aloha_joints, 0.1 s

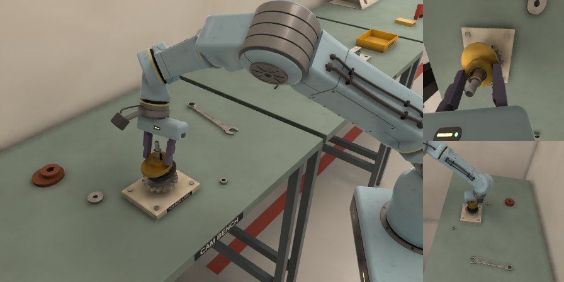R joints -18 53 -49 87 38 83 34, 649 -35 106, 10 32 -94, 95 -30 0, 45. Torso joints 534. Camera 394 638 639, 14 -80 -58, -99 -17 0
[-0.322, 0.923, -0.858, 1.514, 0.672, 1.453, 0.597, 0.62, 0.534]

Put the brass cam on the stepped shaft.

[-0.322, 0.924, -0.858, 1.515, 0.674, 1.451, 0.596, 0.77, 0.534]
